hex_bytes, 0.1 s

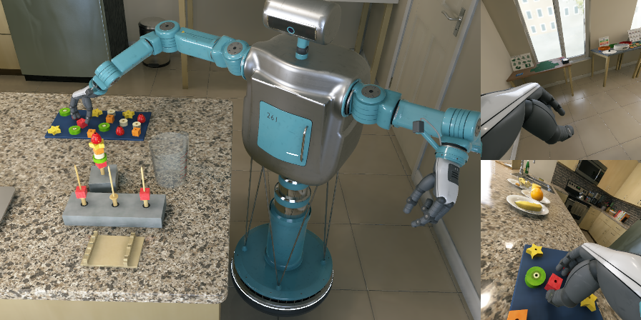R -548 947 1425, -14 97 -22, -85 0 53, 41, tips 15 19 124, 21 75 126, 4 75 125. L 398 700 712, -49 87 -6, -12 0 99, 14, tips 15 -27 124, 15 -67 125, 7 -44 74. Base. Camera 991, 2 62 79, 100 -4 0

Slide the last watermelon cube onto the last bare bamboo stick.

7EA7FB829800800800A708008008008007EE8008007F1800800800800800800800D9A800800800800800800800800800800800800
